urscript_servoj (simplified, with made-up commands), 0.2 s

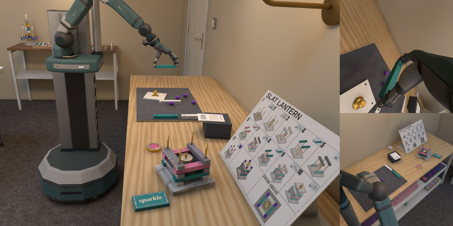R joints -77 29 101 8 -30, 206 605 183, 32 8 -94, -17 98 2, 96, tips 16 -21 119, 21 112 121, 4 110 123. Torso joints 615. Base. Camera 1766 459 545, -91 11 -39, 10 99 5
servoj([-1.3390, 0.4987, 1.7602, 0.1458, -0.5158])
rq_move(0)
set_thumb([0.016, -0.021, 0.119])
set_index([0.021, 0.112, 0.121])
set_middle([0.004, 0.110, 0.123])
set_torso([0.615])
set_base([0.000, 0.000, 0.0000])

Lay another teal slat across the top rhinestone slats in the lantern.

set_thumb([0.015, -0.014, 0.121])
set_index([0.021, 0.104, 0.123])
set_middle([0.004, 0.105, 0.124])
set_base([0.060, 0.000, -0.0026])
